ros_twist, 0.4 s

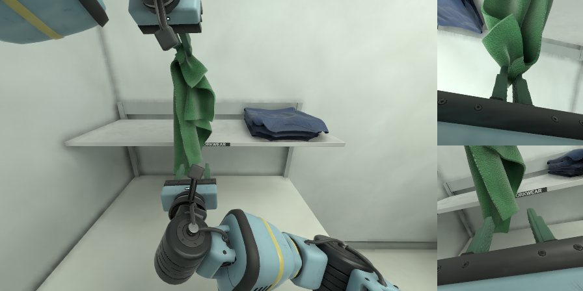R 512 65 1223, 100 5 5, 5 -100 1, 56. L 570 79 1510, 88 -8 -47, 9 100 0, 10. Base. Head 0 23. Camera 146 0 1447, 92 0 -39, 0 -100 0

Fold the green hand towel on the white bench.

right_twist: {linear: {x: 0.084, y: 0.009, z: 0.001}, angular: {x: 0.00, y: 0.00, z: 0.02}}
right_gripper: {position: 0.056}
left_twist: {linear: {x: 0.000, y: 0.000, z: 0.000}, angular: {x: 0.00, y: 0.00, z: 0.00}}
left_gripper: {position: 0.006}
cmd_vel: {linear: {x: 0.000, y: 0.000}, angular: {z: 0.000}}
head: {pan: 0.00, tilt: 0.00}
